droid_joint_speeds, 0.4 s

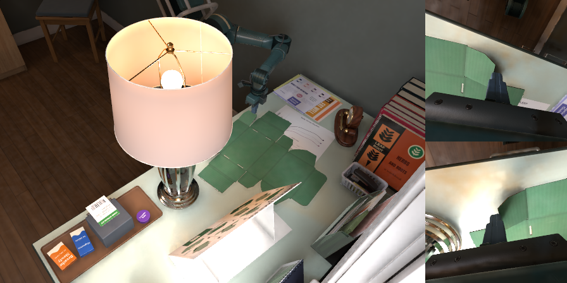R joints 95 57 -96 109 -89 89 -130, 435 -259 40, 0 -3 -100, -5 100 -3, 0. L joints 89 32 -88 107 -90 94 -101, 417 97 40, -1 4 -100, -7 100 4, 0. Torso joints 219. Base. Camera 1052 -916 1136, -43 50 -75, 72 70 5

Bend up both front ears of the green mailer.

[0.15, -0.17, 0.01, 0.00, 0.14, 0.09, 0.17, 1.00, 0.11, -0.22, 0.08, -0.15, 0.12, 0.10, 0.09, 1.00, -0.003, 0.000, 0.000, 0.000]
